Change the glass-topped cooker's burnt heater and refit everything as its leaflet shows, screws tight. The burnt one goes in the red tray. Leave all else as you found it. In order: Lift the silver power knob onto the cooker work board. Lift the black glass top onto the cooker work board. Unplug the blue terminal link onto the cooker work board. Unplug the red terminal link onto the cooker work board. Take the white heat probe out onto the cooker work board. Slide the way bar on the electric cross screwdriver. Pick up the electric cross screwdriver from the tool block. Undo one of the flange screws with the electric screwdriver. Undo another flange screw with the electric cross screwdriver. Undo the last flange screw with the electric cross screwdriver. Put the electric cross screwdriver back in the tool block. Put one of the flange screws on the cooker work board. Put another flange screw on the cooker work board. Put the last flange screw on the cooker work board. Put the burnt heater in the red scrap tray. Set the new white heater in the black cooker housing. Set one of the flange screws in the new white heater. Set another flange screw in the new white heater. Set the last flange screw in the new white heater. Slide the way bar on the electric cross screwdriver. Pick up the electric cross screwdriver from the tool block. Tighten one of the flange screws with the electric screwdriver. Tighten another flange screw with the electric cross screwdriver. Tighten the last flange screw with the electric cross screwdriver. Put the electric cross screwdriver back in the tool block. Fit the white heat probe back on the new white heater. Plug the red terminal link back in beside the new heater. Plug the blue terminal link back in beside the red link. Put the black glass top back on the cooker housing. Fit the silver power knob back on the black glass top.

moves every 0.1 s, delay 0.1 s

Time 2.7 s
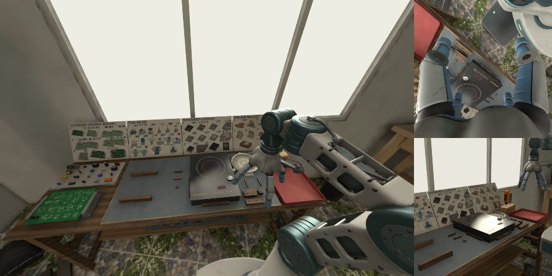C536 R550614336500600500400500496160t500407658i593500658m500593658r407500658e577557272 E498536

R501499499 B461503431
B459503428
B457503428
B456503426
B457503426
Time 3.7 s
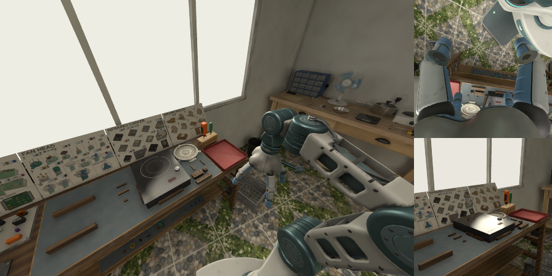C536 R551614336500600500400500496160t500407658i593500658m500593658r407500658e577557272 E498536

R499501501 B482501470
B488501481
R499500501 B496501490
B504500495
R499500502 B514500491
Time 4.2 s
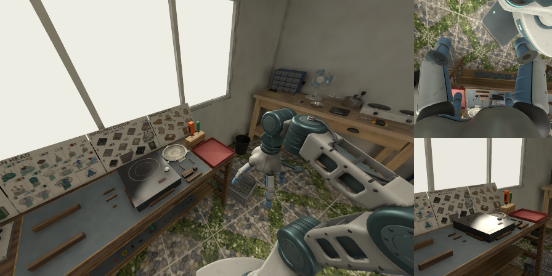C536 R550614336500600500400500496160t500407658i593500658m500593658r407500658e578557270 E498536

B525500483
B535500475
B544499468
B551498464
R501501501 B557498462
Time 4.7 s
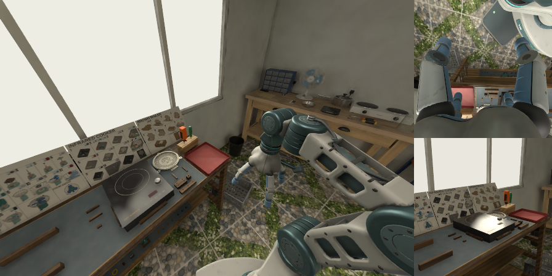C536 R550614336500600500400500496160t500407658i593500658m500593658r407500658e578557267 E498536

B562498461
B564498459
B565497458
B564497459
B562497462
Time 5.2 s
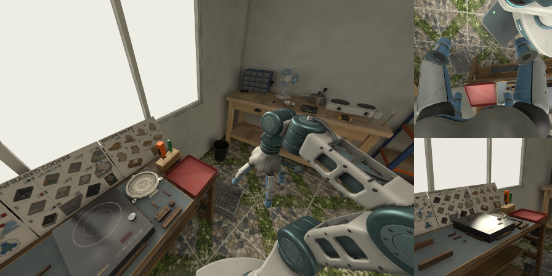C536 R550614336500600500400500496160t500407658i593500658m500593658r407500658e578557267 E498536

B557498466
B551498469
B543498474
R500499499 B534499479
B525499487
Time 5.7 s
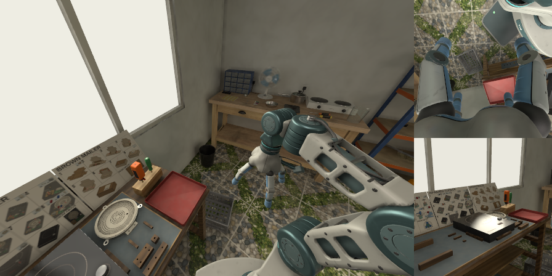C536 R550614336500600500400500496160t500407658i593500658m500593658r407500658e578557267 E498536

B514499493
B505499500
B501499508
B502499516
B504500524
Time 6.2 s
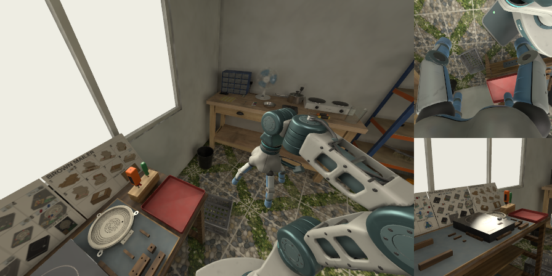C536 R550614336500600500400500496160t500407658i593500658m500593658r407500658e578557269 E498536

R499500501 B506500533
B507500541
R499500500 B509500548
B511500555
B512500561
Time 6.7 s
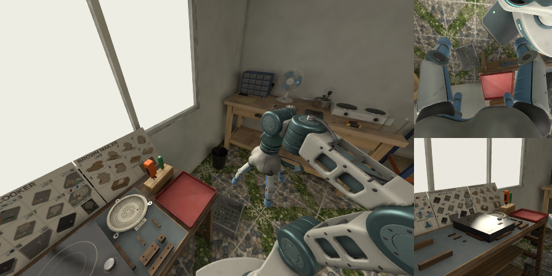C536 R550614336500600500400500496160t500407658i593500658m500593658r407500658e578557268 E498536

B512500567
B513500572
R499500500 B515501577
B515501580
B515501582
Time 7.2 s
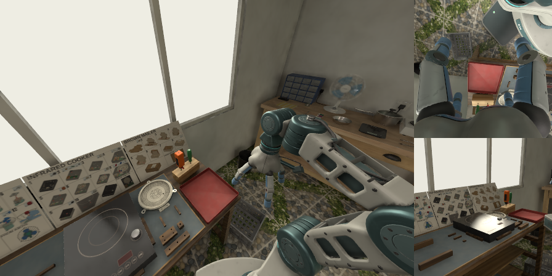C536 R550614336500600500400500496160t500407658i593500658m500593658r407500658e578557267 E498536

B516501582
B516501583
B515501582
B515501580
B515501577
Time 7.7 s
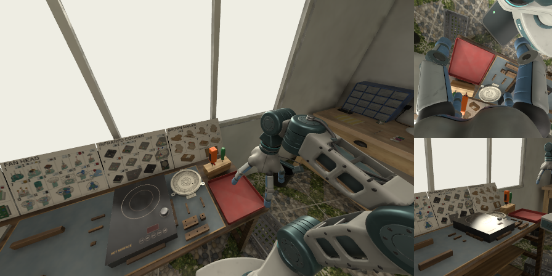C536 R550614336500600500400500496160t500407658i593500658m500593658r407500658e578557268 E498536

B514501574
B513501569
B512501562
B511501555
R501500500 B509500548
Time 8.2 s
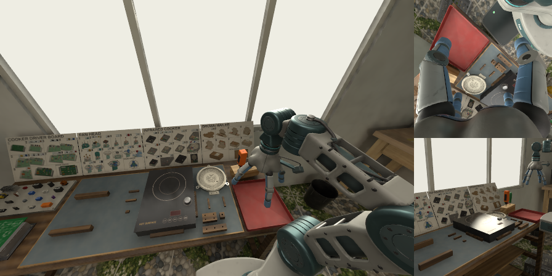C536 R550614336500600500400500496160t500407658i593500658m500593658r407500658e578557268 E498536

B508500541
B507500533
B505500524
B503500515
R501499499 B501500506
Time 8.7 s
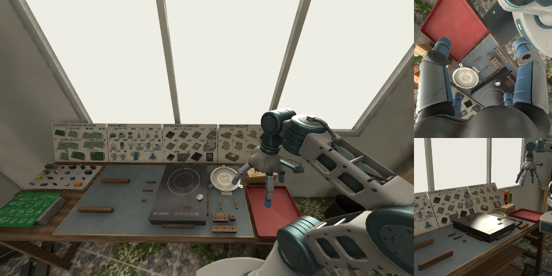C536 R550614336500600500400500496160t500407658i593500658m500593658r407500658e578557269 E498536

hold
hold
hold
hold
B500500500 E502506
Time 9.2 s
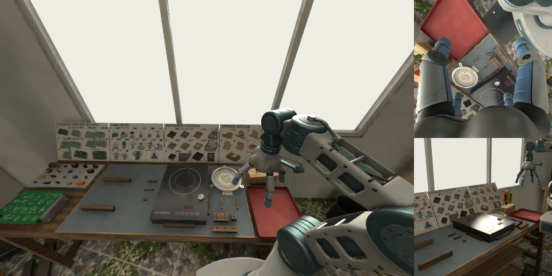C536 R550614336500600500400500496160t500407658i593500658m500593658r407500658e578557269 E498536

E507526
E515553
E520571
E519568
E513545
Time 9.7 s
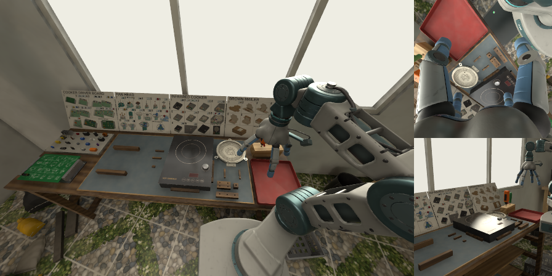C551 R558608334500600500400500503160t500407658i593500658m500593658r407500658e580552266 E502551

hold
hold
hold
hold
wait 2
R492504504500503500500t500507500i493500500m500493500r507500500
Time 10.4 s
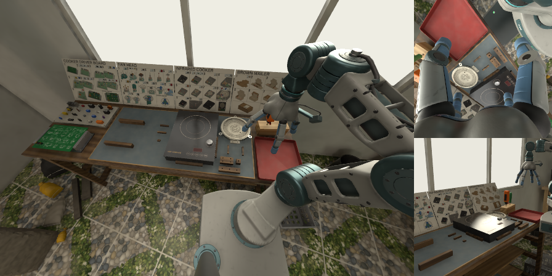C555 R560607334500600500400500506160t500407658i593500658m500593658r407500658e581550265 E503555

R484509508500507500500t500512500i488500500m500488500r512500500
R479512510500509500500t500511500i489500500m500489500r511500500
R478512510500510500500t500511499i489500499m500489499r511500499
R477512510500510500500t500511500i489500500m500489500r511500500
R477513511500509500500t500511500i489500500m500489500r511500500
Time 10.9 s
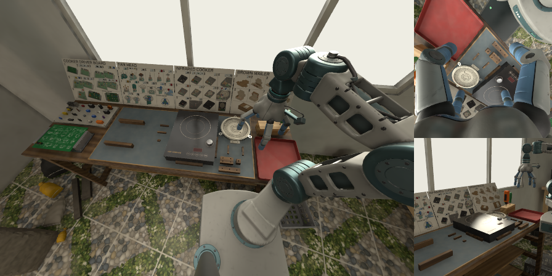C555 R552611338500600500402500518141t500420658i580500658m500580658r420500658e580549271 E503555

R478513511500509500500t500512500i488500500m500489500r511500500
R478512511501509501500t500511500i489500500m500489500r511500500
R478512511501510501500t500512500i489500500m500489500r511500500
R478512511500510500500t500512500i489500500m500489500r511500500
R477512510500509500500t500512500i489500500m500489500r511500500
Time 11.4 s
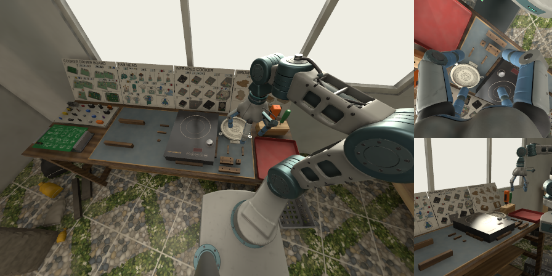C555 R540618343500600500406500535106t500439658i564500658m500564658r436500658e575548281 E503555

R477512510500509501500t500512500i488500500m500488500r512500500
R478513510500509501500t500512500i488500500m500488500r512500500
R478513511501510500500t500512500i488500500m500488500r512500500
R477512511501510500500t500506500i488500500m500487500r513500500
R477512511500509500500t500504500i494500500m500494500r506500500
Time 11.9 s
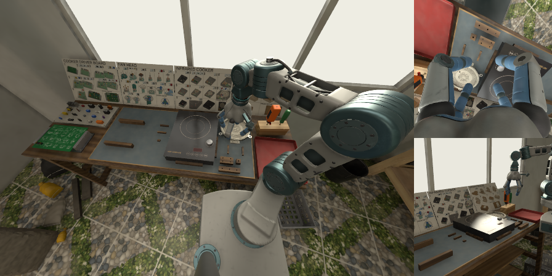C555 R528625349500600500414501551070t500458658i547500658m500547658r453500658e568548290 E503555

R478512511500509501500t500501500
R478512511500509501500t500505499i494500498m500494498r506500498
R478513510501509500500t500501500i497500500m500497500r503500500
R479514510501509500500i498500500m500498500r502500500
R480516510500509500500
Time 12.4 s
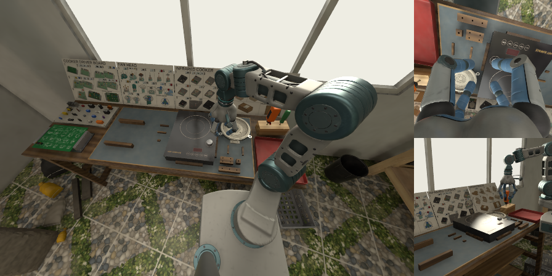C555 R516631355500600499424501565055t500464657i538500657m500538657r462500657e559548300 E503555

R481518509500508501500
R483520508501507501500
R486522506501506500500
R489524505500505500500
R490525504500504500500
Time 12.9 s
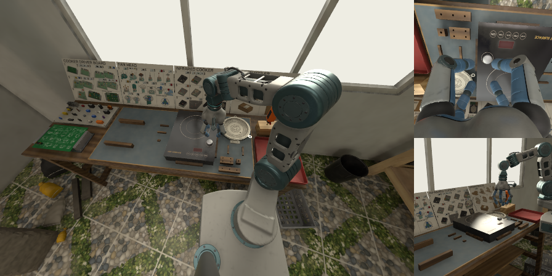C555 R507642359500600500434500576056t500462658i538500658m500538658r462500658e550549309 E503555

R493526503500503500500
R496526502501502501500
R498525501
R500521500
R500512500500500500500
